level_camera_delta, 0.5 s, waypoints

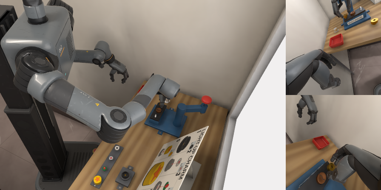R 154 844 791, 0 100 -1, 11 1 99, 30, tips 17 24 123, 26 71 124, 6 69 124, -13 41 60. L -90 888 993, -10 99 -1, -99 -10 -7, 40, tips 17 -18 123, 26 -75 124, 6 -75 125, -13 -40 67. Base. Camera 932, 5 71 70, 100 -6 0

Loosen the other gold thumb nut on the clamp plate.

R499501503501601499501t500499500i500501500m500501500r500500506 L500500501500500500501t500500500i500500500r500500499 B500500500
